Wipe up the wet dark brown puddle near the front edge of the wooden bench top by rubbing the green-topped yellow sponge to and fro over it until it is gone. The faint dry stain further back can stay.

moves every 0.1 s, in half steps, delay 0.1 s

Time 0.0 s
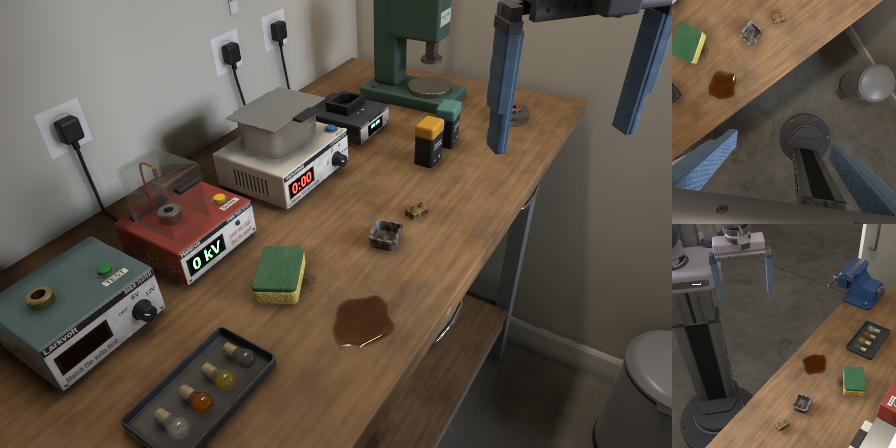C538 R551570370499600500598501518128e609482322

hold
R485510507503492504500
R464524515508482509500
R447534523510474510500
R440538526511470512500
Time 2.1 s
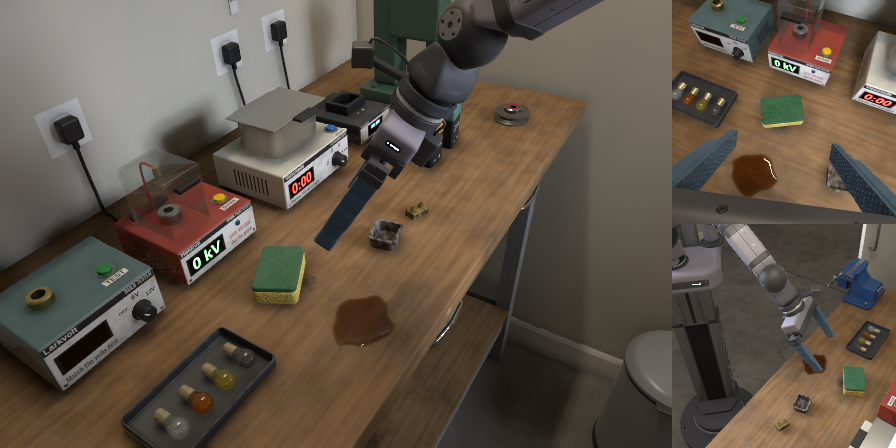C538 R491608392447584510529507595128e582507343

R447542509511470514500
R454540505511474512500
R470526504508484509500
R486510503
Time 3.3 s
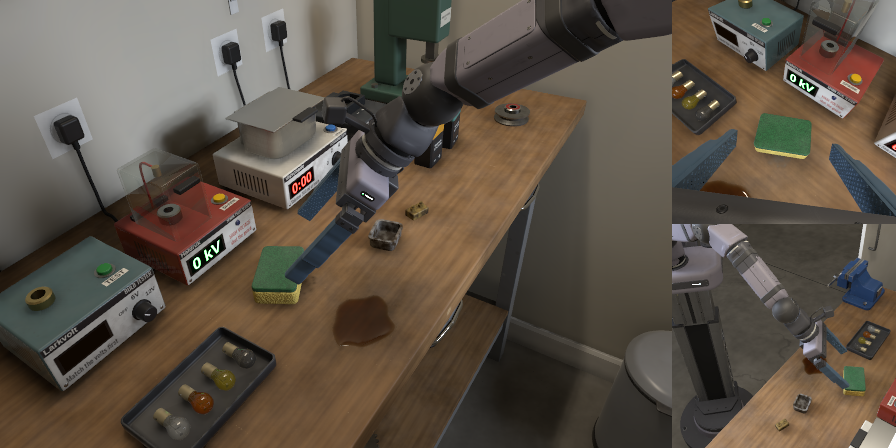C538 R477622395437578505507500600128e573527351

R466544505
R468540504
R472532504
R480524502
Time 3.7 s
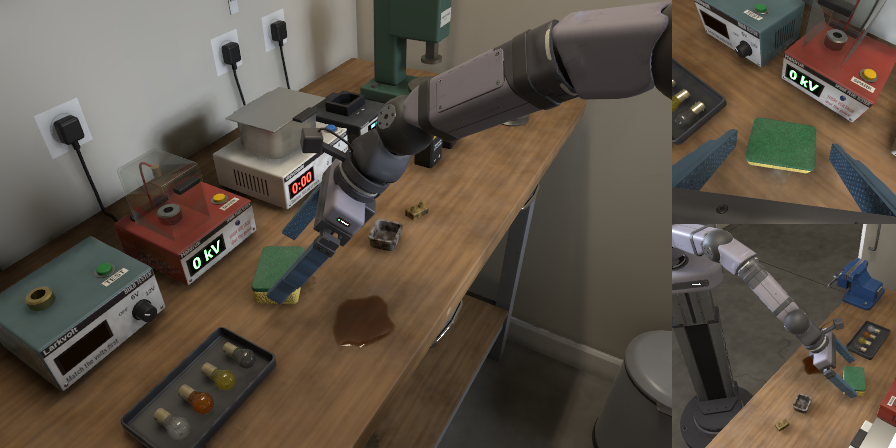C538 R469632396437578505508500600128e569541351

R490514500
R496504501
hold
R500500500500500500460
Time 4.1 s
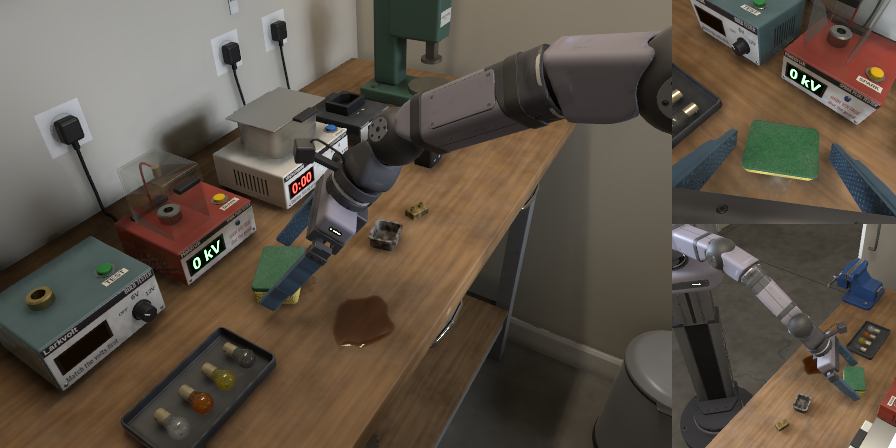C538 R467634396437578505508500600128e568547351

R500500500500500500460
R500500500500500500460
hold
hold
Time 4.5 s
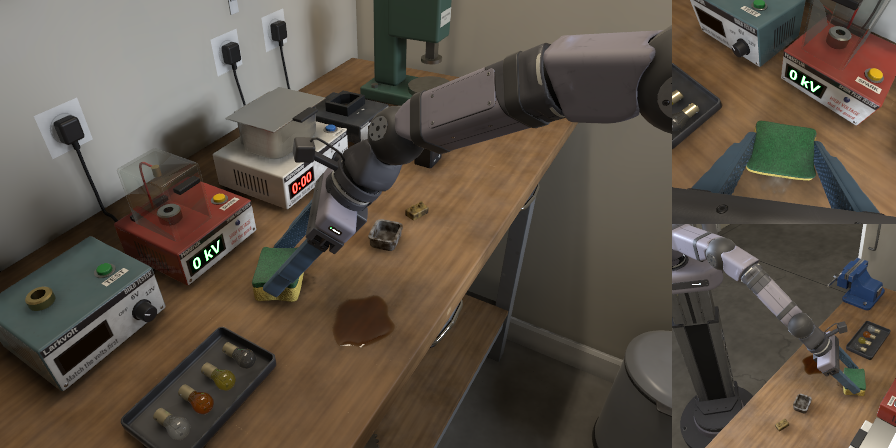C538 R467634396437578505508500600078e568547351

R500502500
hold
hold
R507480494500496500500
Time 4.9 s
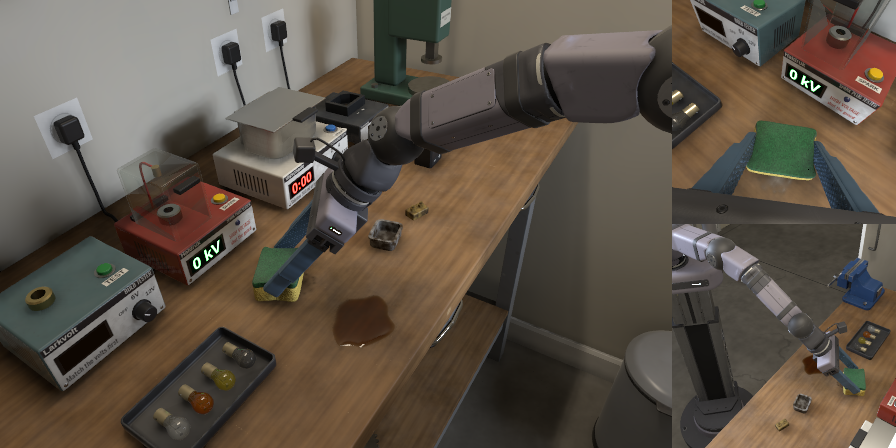C538 R467634396437578505508500600077e568547351

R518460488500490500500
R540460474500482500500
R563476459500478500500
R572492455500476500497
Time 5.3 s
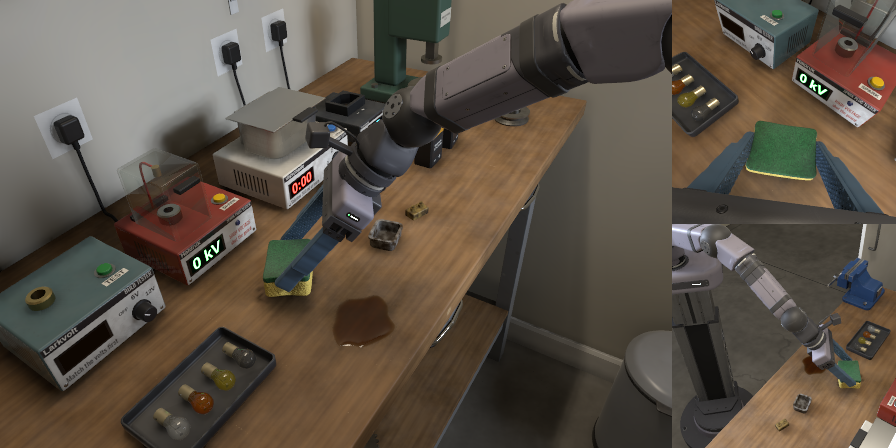C538 R474628392437578499499500600084e570537351

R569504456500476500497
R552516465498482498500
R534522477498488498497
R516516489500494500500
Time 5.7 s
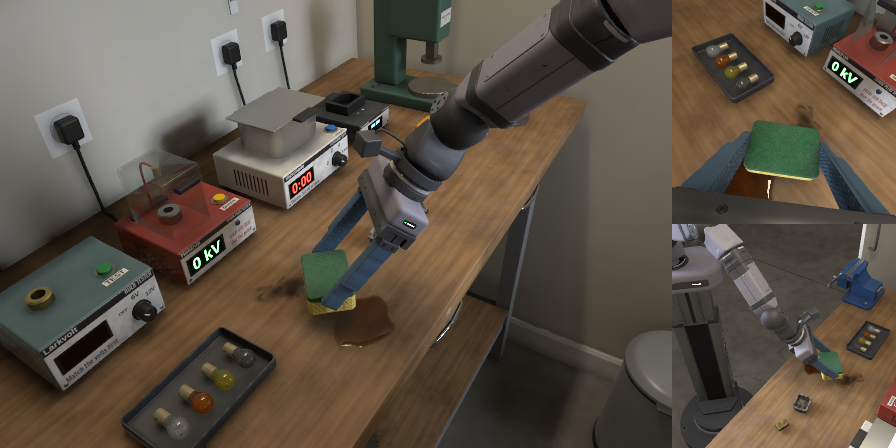C538 R487629384438578490484500599092e575525352

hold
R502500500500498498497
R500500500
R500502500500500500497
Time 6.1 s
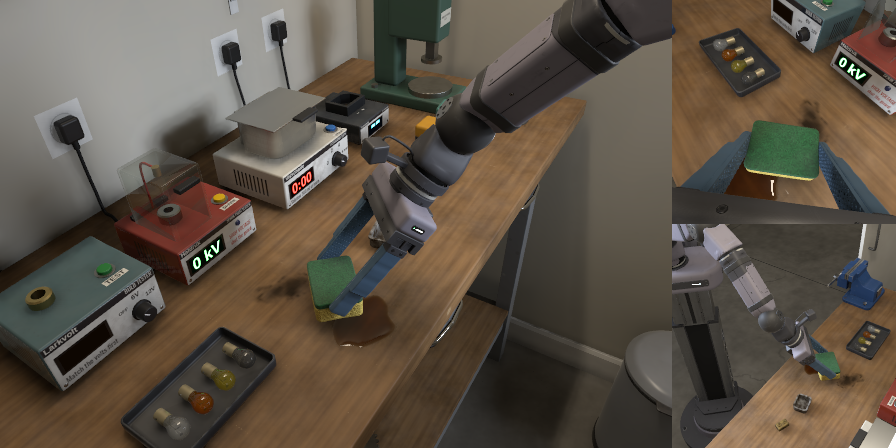C538 R488630383438578489482500598090e576525353

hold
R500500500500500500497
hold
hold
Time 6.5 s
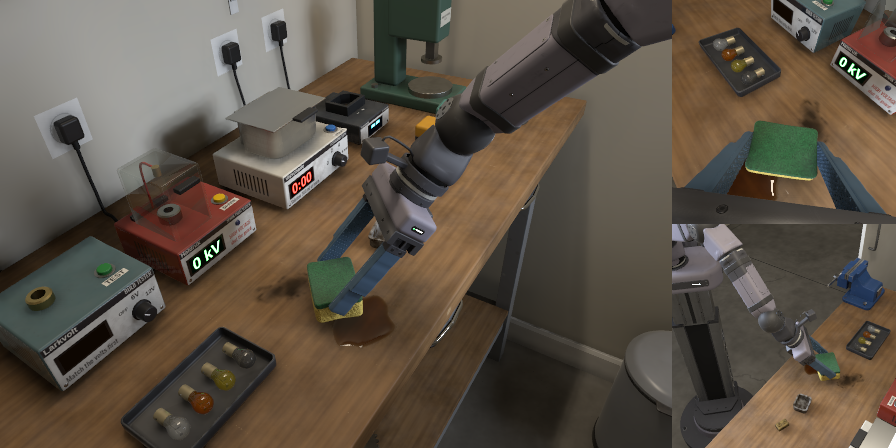C538 R488631383438578489482500598086e576525353

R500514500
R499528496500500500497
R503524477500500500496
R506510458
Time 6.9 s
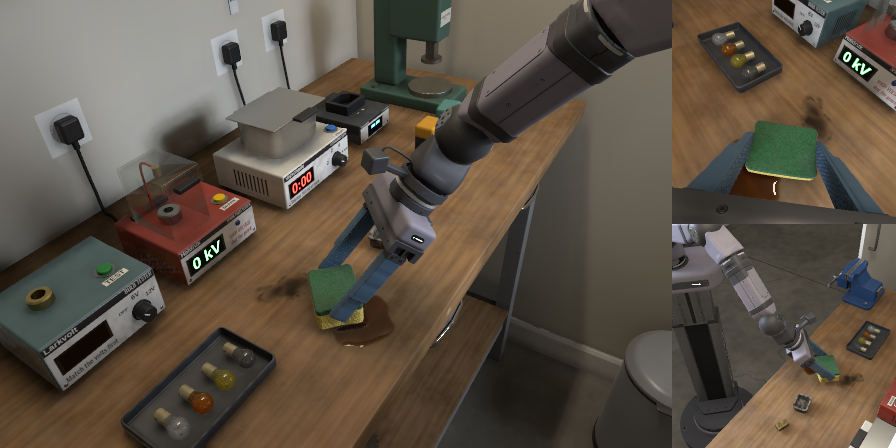C538 R488634382438578489482500598083e575527353

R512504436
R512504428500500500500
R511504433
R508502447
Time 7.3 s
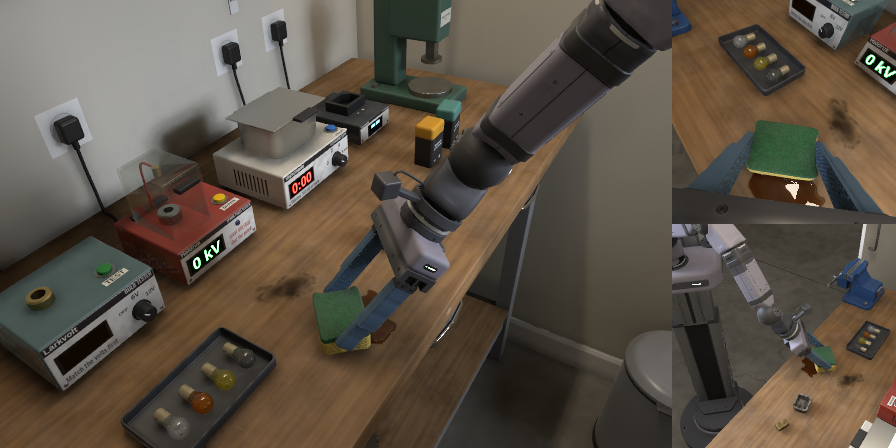C538 R490635369438578489483500598083e574522348

R506502491
R504504532
R502504563
R503502573
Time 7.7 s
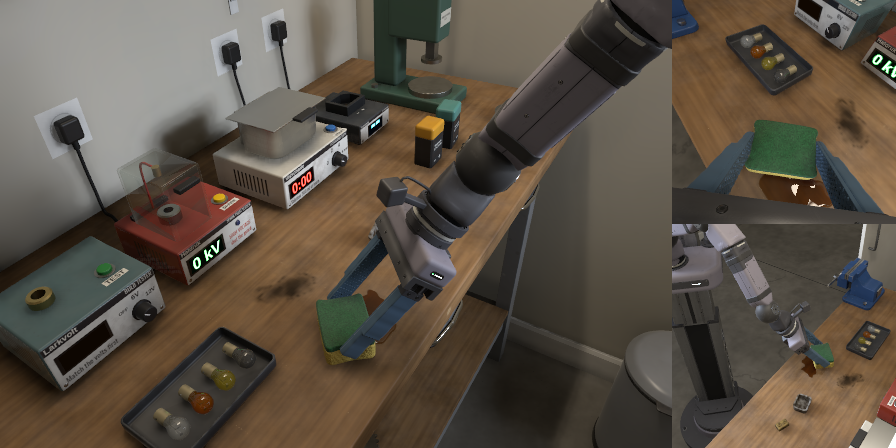C538 R492635370438578489482500598083e574520347

R502502571
R501502557
R507502515
R515502473
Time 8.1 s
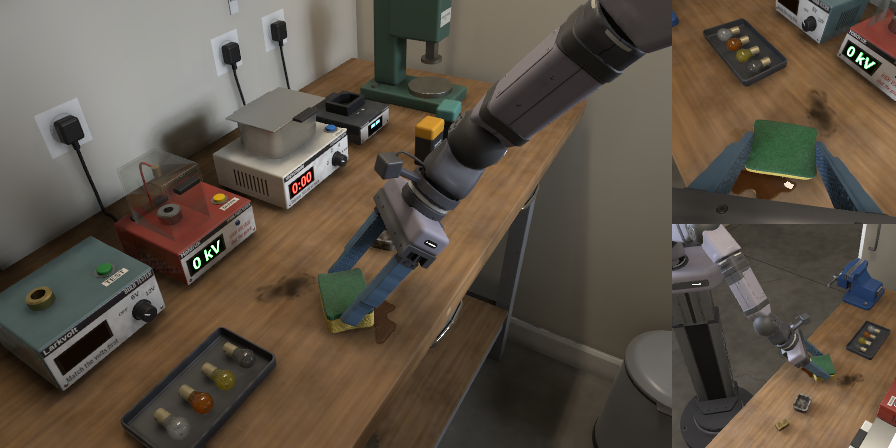C538 R492635382438578488482500598083e576526353

R523502442
R525500430
R521500434
R518502449
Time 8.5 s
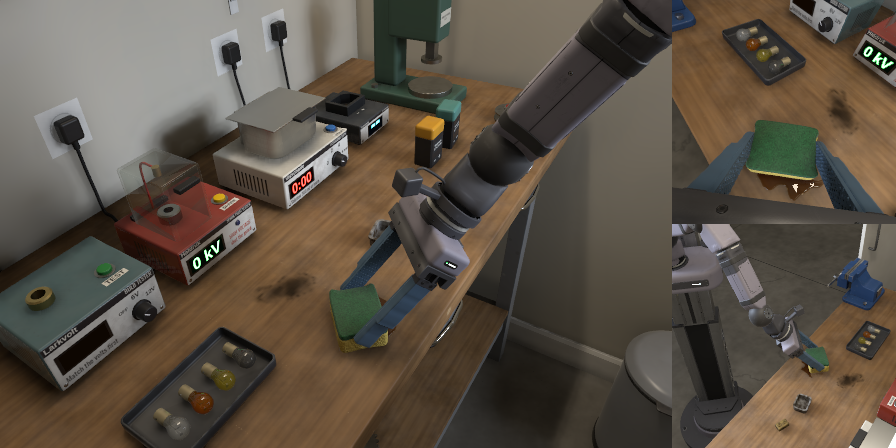C538 R497635371438578489483500598083e577519350

R513502491
R507502533
R502502563
R501502573
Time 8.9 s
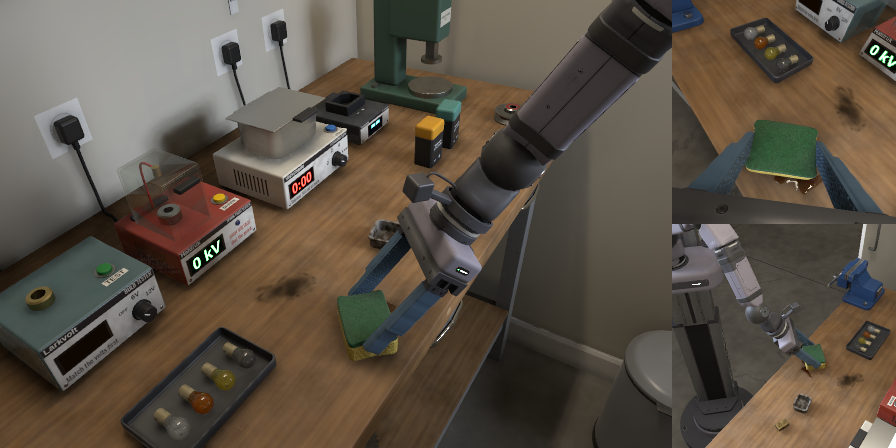C538 R499635371438578489482500598083e577517349

R501502567
R502502551
R508502511
R515502473
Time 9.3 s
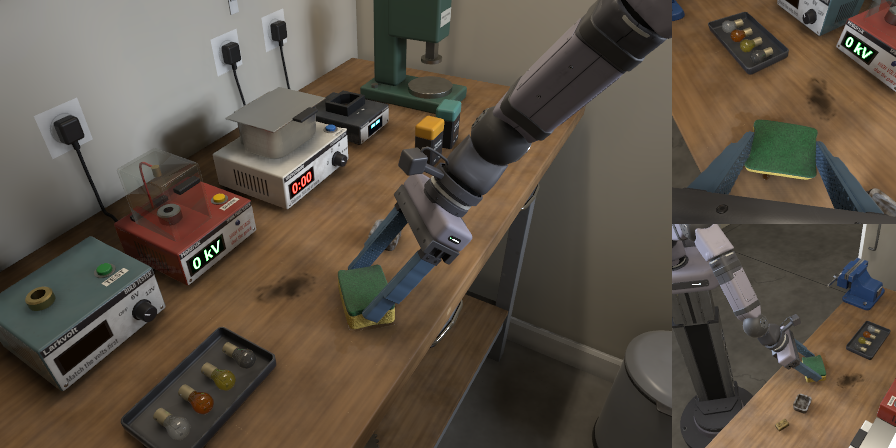C538 R499635383438578488482500598083e579523355

R521502443
R525502430
R523502432
R518502445
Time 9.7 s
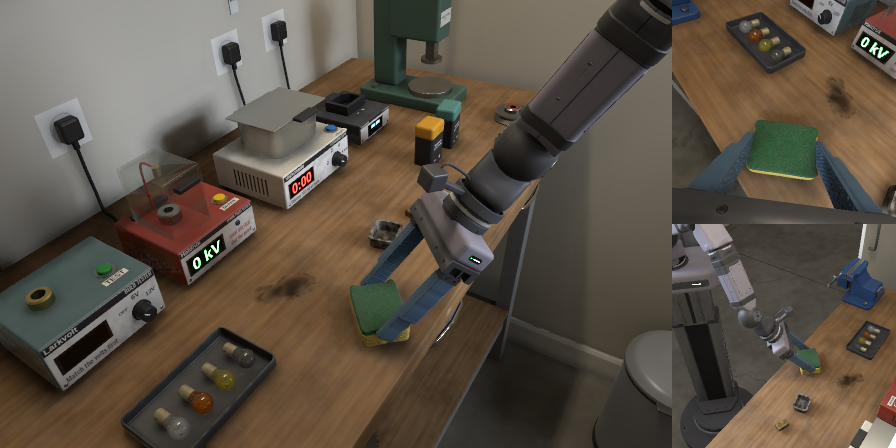C538 R504635372438578489483500598083e580517352

R507502486
R498502529
R491502557
R489502567
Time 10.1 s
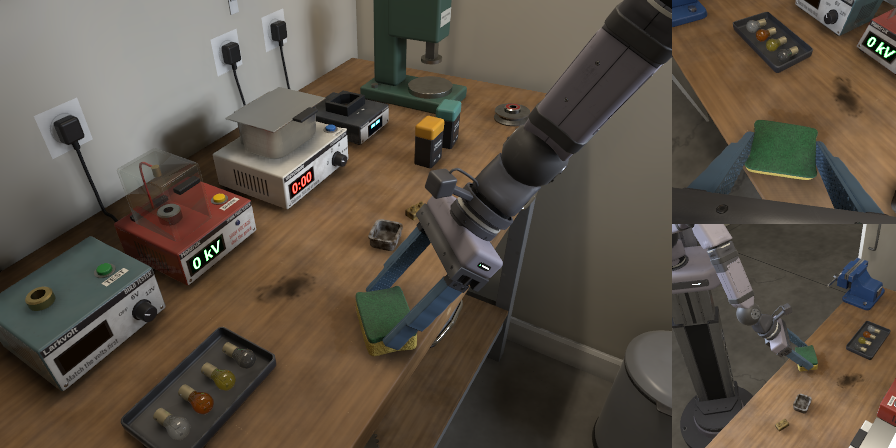C538 R505635372438578489482500598083e580516351

R489502566
R489498555
R483476536500504500500
R471458520500508500500
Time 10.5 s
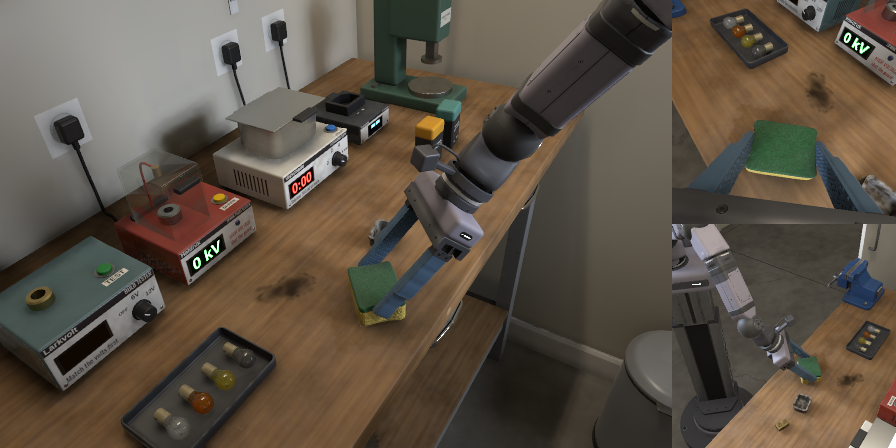C538 R502634385438578489483500598083e581522356

R444462515502510500500
R425480521502514500500
R427494523500514500500
R444498517500510500500
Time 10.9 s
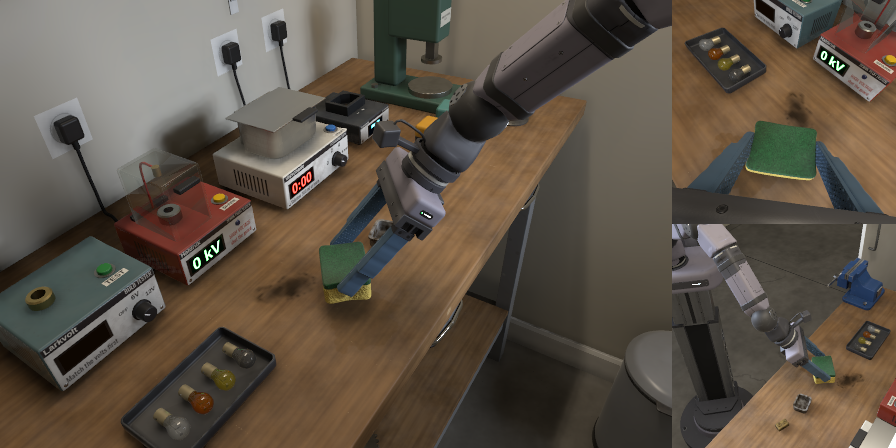C538 R490628389438578494491500600082e578522354

R471498510
R490498502500502502500
hold
hold
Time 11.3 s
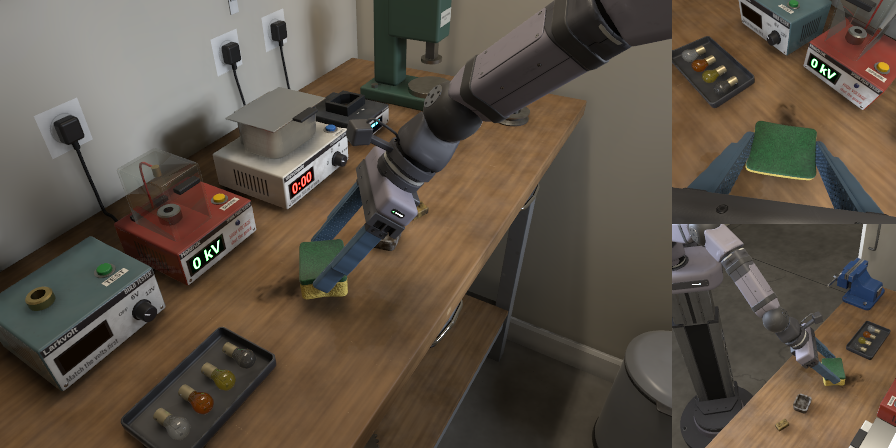C538 R484628391437578496494500600082e575527353

R473500509500506500500
R446502517500514500500
R429508523500518500500
R429516523500516500500
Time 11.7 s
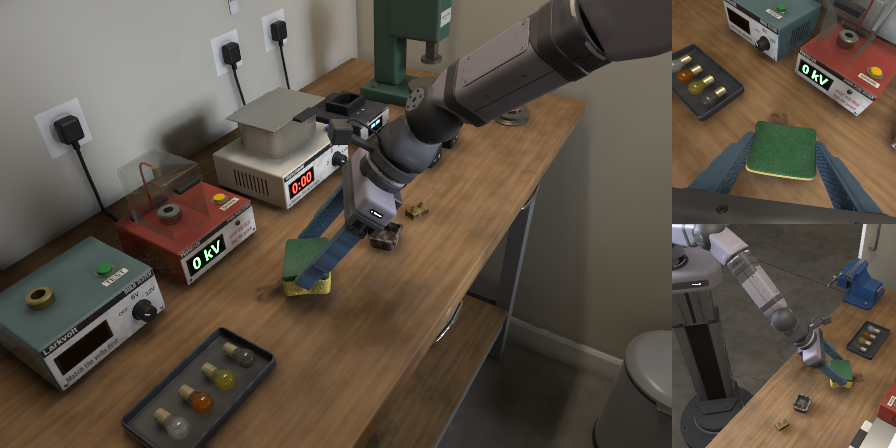C538 R477628393437578500501500600082e573531352

R450526516500512500500
R475532509
R491522504502504502500
hold
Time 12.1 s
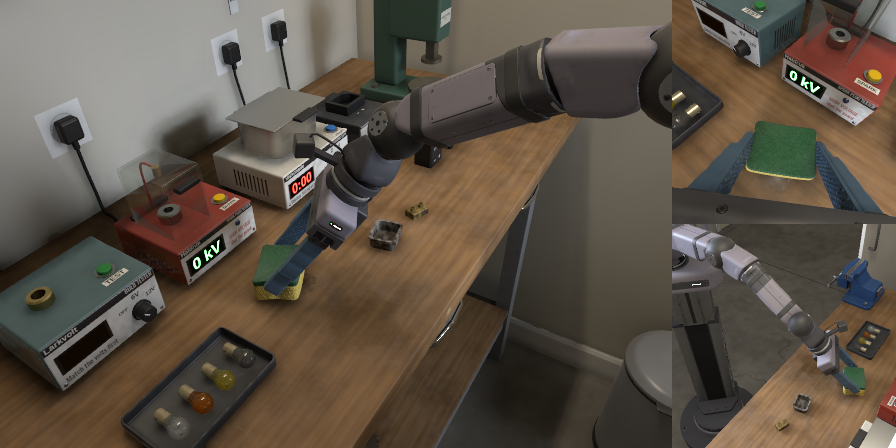C538 R468633396438578505508500600082e568546351

hold
hold
hold
hold
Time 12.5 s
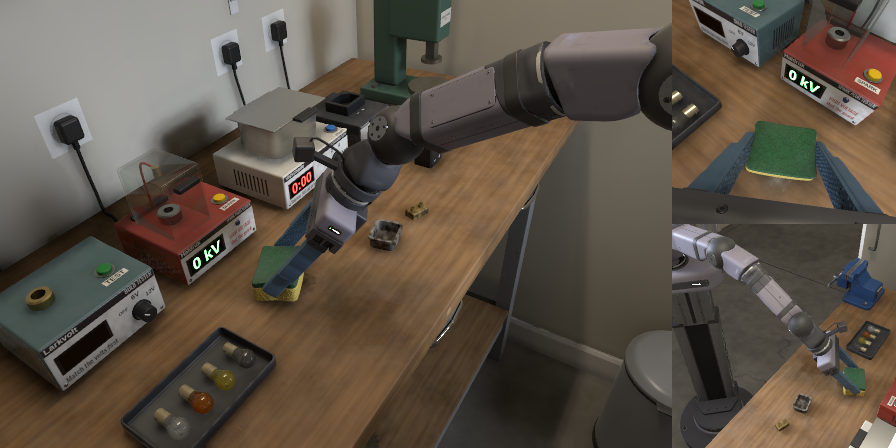C538 R467633396437578506509500600082e568546351

R500500500498500500535
hold
hold
R500500500
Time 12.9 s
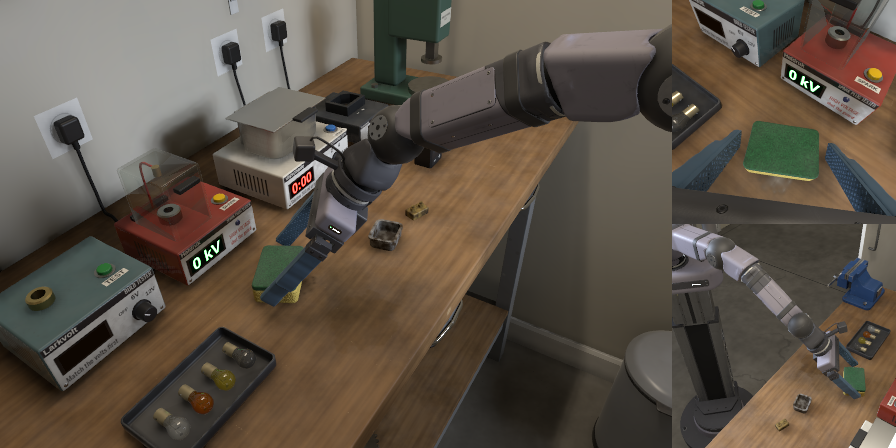C538 R467634396437578505509501600117e568547351

R508490498
R522470498
R538450494500500500505
R547436492
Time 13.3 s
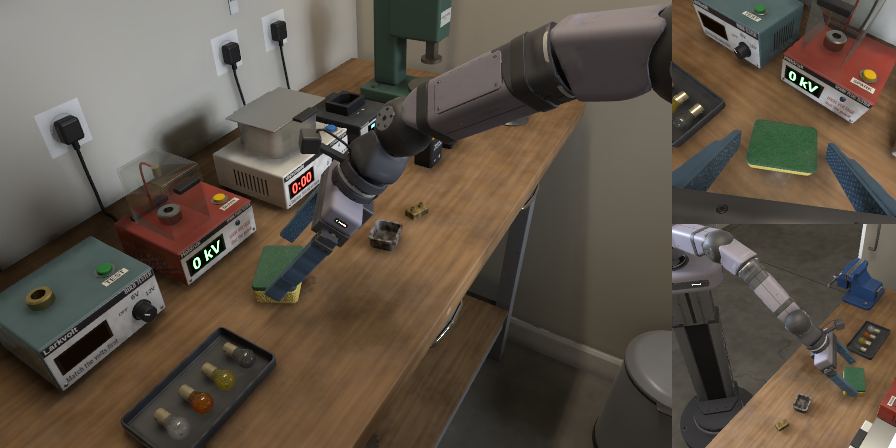C538 R470629396437577505509500600117e569541351

R551430490500498498509
R549430488
R538440488
R531452490500500500500
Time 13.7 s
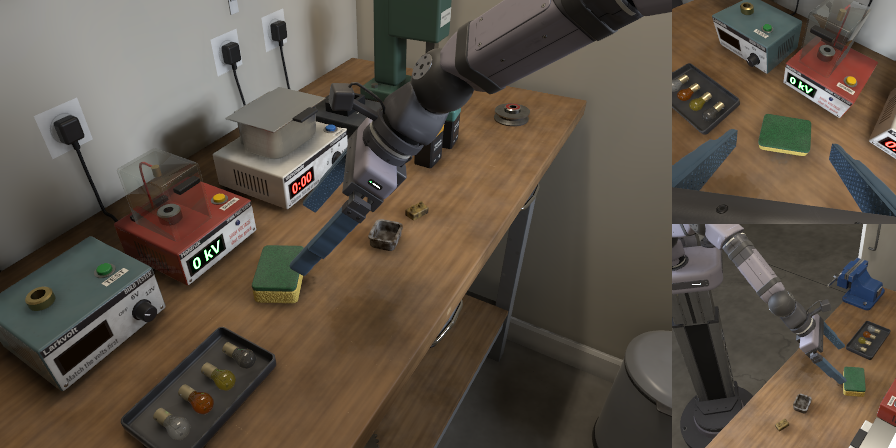C538 R481615394437578505508500600128e575521349

R519472492
R507488496
hold
hold
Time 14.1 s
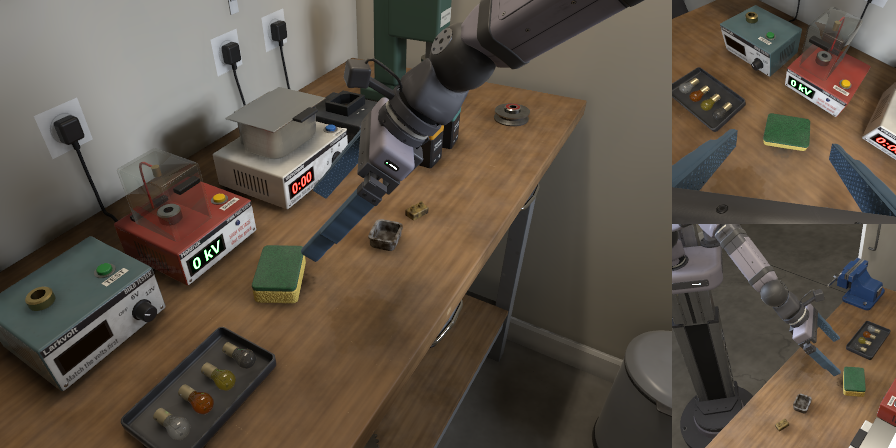C538 R484609392437578505508500600128e579514347

R500500500
hold
hold
hold
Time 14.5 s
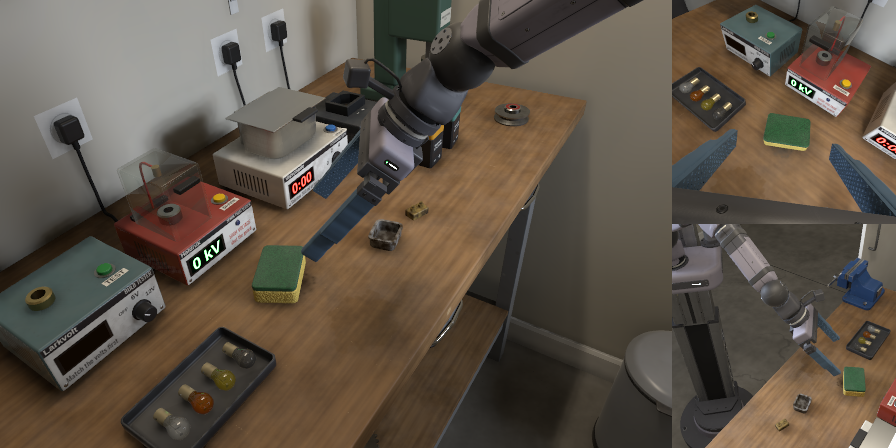C538 R484609392437578505508500600128e579514347

hold
hold
hold
hold
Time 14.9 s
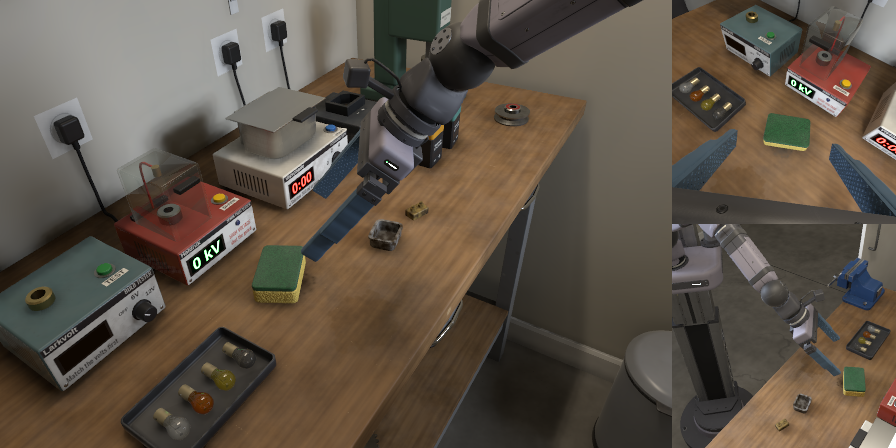C538 R484609392437578505508500600128e579514347

hold
hold
hold
hold
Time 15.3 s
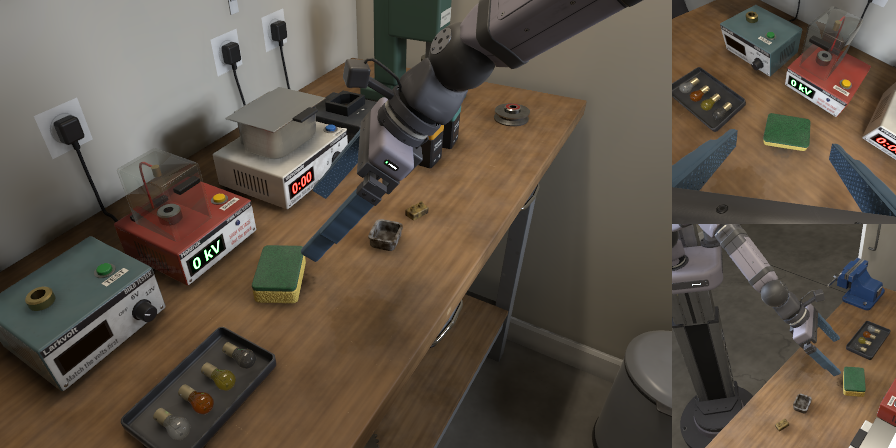C538 R484609392437578505508500600128e579514347

hold
hold
hold
hold
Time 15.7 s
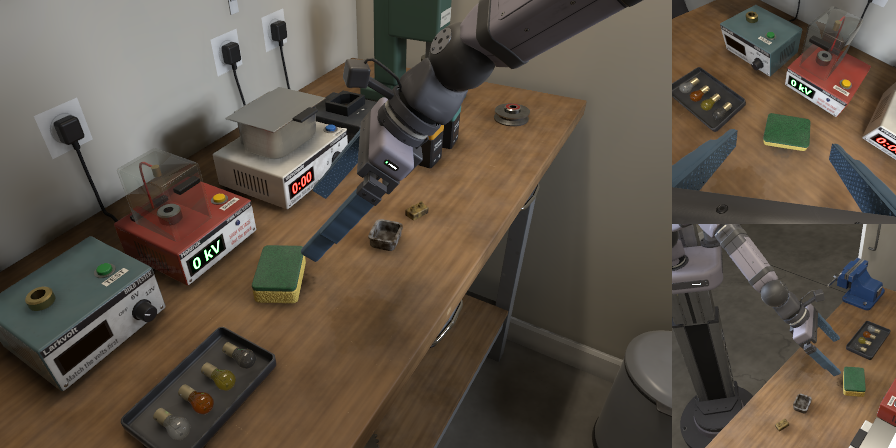C538 R484609392437578505508500600128e579514347

done
